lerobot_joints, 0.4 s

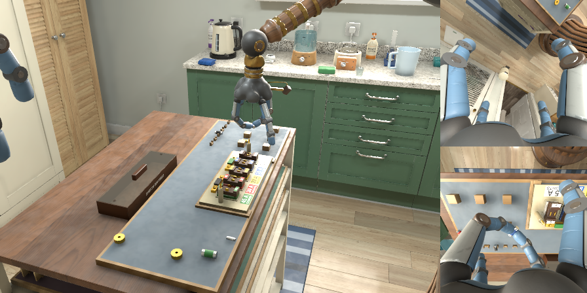R joints 63 84 -121 106 73 -62 -7, 587 -380 106, 0 0 -100, 57 82 0, 4, tips 0 -11 163, 121 0 174, 0 13 163, -130 0 171. L joints -19 101 81 112 -104 -94 -4, 523 552 511, 0 0 -100, 0 -100 0, 195, tips 0 110 179, 110 0 179, 0 -110 179, -110 0 179. Torso joints 566. Base. Camera 92 719 664, 44 -77 -46, -87 -48 -2
{"right_j1.pos": 63.3, "right_j2.pos": 83.6, "right_j3.pos": -121.1, "right_j4.pos": 105.7, "right_j5.pos": 73.5, "right_j6.pos": -62.1, "right_j7.pos": -6.8, "right_grip.pos": 2, "right_thumb_x.pos": 0.0, "right_thumb_y.pos": -11.3, "right_thumb_z.pos": 162.9, "right_index_x.pos": 121.4, "right_index_y.pos": 0.4, "right_index_z.pos": 173.9, "right_middle_x.pos": 0.0, "right_middle_y.pos": 12.5, "right_middle_z.pos": 163.1, "right_ring_x.pos": -129.6, "right_ring_y.pos": -0.3, "right_ring_z.pos": 170.7, "left_j1.pos": -18.6, "left_j2.pos": 101.2, "left_j3.pos": 81.2, "left_j4.pos": 111.7, "left_j5.pos": -103.6, "left_j6.pos": -93.8, "left_j7.pos": -4.5, "left_grip.pos": 100, "left_thumb_x.pos": 0.0, "left_thumb_y.pos": 109.7, "left_thumb_z.pos": 178.8, "left_index_x.pos": 109.8, "left_index_y.pos": 0.0, "left_index_z.pos": 178.8, "left_middle_x.pos": 0.0, "left_middle_y.pos": -109.8, "left_middle_z.pos": 178.8, "left_ring_x.pos": -109.8, "left_ring_y.pos": 0.0, "left_ring_z.pos": 178.8, "t1.pos": 566.4, "forward.pos": 0.0, "left.pos": 0.0, "turn_left.pos": 0.0}

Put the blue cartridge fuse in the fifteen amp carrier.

{"right_j1.pos": 54.9, "right_j2.pos": 83.5, "right_j3.pos": -123.4, "right_j4.pos": 112.9, "right_j5.pos": 69.1, "right_j6.pos": -62.5, "right_j7.pos": -16.2, "right_grip.pos": 0, "right_thumb_x.pos": 0.0, "right_thumb_y.pos": -7.7, "right_thumb_z.pos": 160.4, "right_index_x.pos": 121.5, "right_index_y.pos": 0.4, "right_index_z.pos": 173.8, "right_middle_x.pos": -0.2, "right_middle_y.pos": 7.6, "right_middle_z.pos": 158.8, "right_ring_x.pos": -131.7, "right_ring_y.pos": -0.3, "right_ring_z.pos": 169.2, "left_j1.pos": -18.7, "left_j2.pos": 101.2, "left_j3.pos": 81.1, "left_j4.pos": 111.8, "left_j5.pos": -103.6, "left_j6.pos": -93.8, "left_j7.pos": -4.5, "left_grip.pos": 100, "left_thumb_x.pos": 0.0, "left_thumb_y.pos": 109.8, "left_thumb_z.pos": 178.8, "left_index_x.pos": 109.9, "left_index_y.pos": 0.0, "left_index_z.pos": 178.8, "left_middle_x.pos": 0.0, "left_middle_y.pos": -109.9, "left_middle_z.pos": 178.8, "left_ring_x.pos": -109.9, "left_ring_y.pos": 0.0, "left_ring_z.pos": 178.8, "t1.pos": 566.4, "forward.pos": 0.0, "left.pos": 0.0, "turn_left.pos": 0.0}
